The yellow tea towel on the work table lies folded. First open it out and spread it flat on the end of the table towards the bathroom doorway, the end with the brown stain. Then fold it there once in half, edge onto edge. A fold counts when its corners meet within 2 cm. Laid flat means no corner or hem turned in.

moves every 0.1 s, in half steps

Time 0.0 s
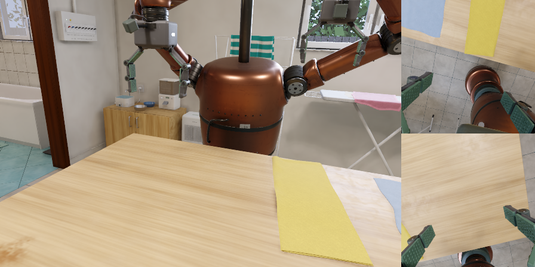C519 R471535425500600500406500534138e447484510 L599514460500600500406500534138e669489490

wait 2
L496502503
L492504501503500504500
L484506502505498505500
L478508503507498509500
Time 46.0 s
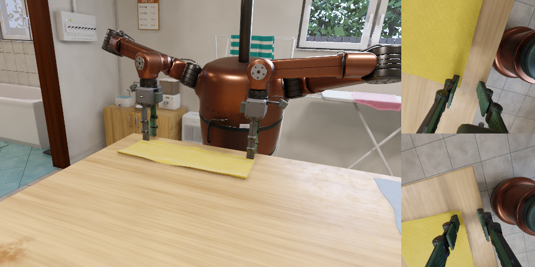C519 R453587493500600500534500594042e403505566 L546587458500600500534500594041e635512449

R503410504500500500516 L505410503500500500515
R505392505 L509392505500500500500
R505384507500500500513 L511384505500500500513
R505384509e516466512 L513384506
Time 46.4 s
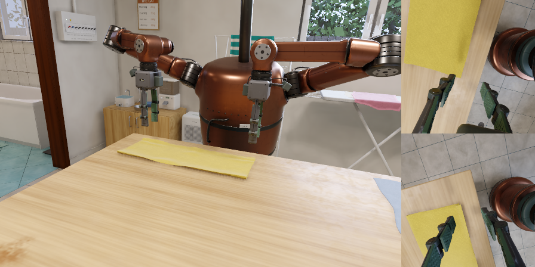C519 R453570494500600500535500594062e404501569 L547570459500600500534500594062e637505453

R503390510502500500508 L511390507500500500508
R503408508 L509408507e503460522
R503430506 L506430503e501466518
R503458504 L504458501e499480510
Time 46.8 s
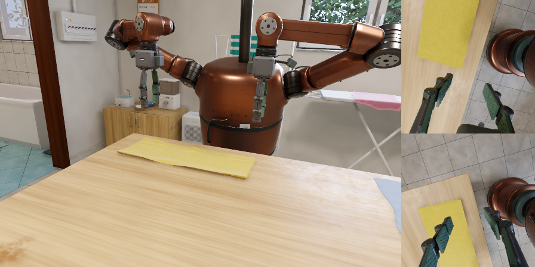C519 R454553495500600500535500594070e406497570 L549553460499600499534501594069e638498457

Le499492504
hold
hold
hold
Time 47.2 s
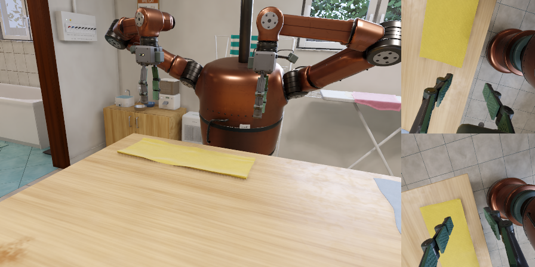C519 R454551495500600500535500594070e407496570 L549551460500600500534500594069e638497457

hold
hold
hold
hold
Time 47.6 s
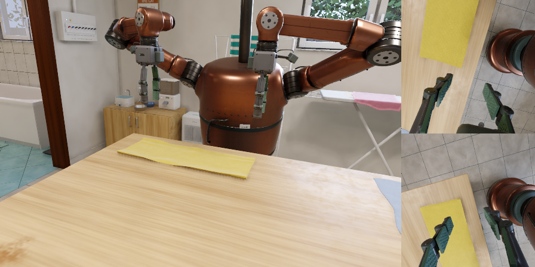C519 R454551495500600500535500594070e407496570 L549551460500600500534500594069e638497457

hold
hold
hold
hold
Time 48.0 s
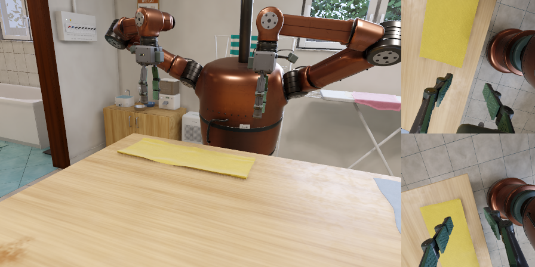C519 R454551495500600500535500594070e407496570 L549551460500600500534500594069e638497457

done
